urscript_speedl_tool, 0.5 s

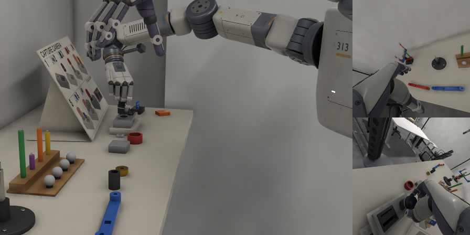R -151 361 1401, 0 100 0, 41 0 -91, 20, tips 15 22 124, 15 70 125, 6 45 63, -10 43 56, -22 42 50. L -77 101 757, 0 100 0, 90 0 44, 96, tips 15 12 123, 21 -106 124, 4 -106 125, -13 -107 122, -28 -104 102. Camera 447, 1 27 96, 100 -4 0

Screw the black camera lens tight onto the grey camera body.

speedl(in_tool([0.000, 0.000, 0.018, 0.00, 0.00, 0.00]), a=5) # right
rq_move(243) # right
set_thumb([0.000, 0.000, 0.000]) # right
set_index([0.000, 0.000, 0.000]) # right
set_middle([0.000, 0.000, 0.000]) # right
set_ring([0.000, 0.000, 0.000]) # right
set_little([0.000, 0.000, 0.000]) # right
speedl(in_tool([0.000, 0.000, 0.000, 0.00, 0.00, 0.00]), a=5) # left
rq_move(0) # left
set_thumb([0.000, 0.000, 0.000]) # left
set_index([0.000, 0.000, 0.000]) # left
set_middle([0.000, 0.000, 0.000]) # left
set_ring([0.000, 0.000, 0.000]) # left
set_little([0.000, 0.000, 0.000]) # left
